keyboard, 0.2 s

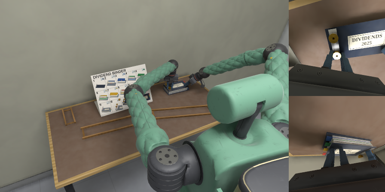R 375 941 1380, -51 79 35, -57 0 -82, 16. L 229 937 1325, 0 100 0, 100 0 1, 24. Base. Camera 996, 1 61 79, 100 -2 0

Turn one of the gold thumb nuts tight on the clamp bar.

L> a1 e23 x6
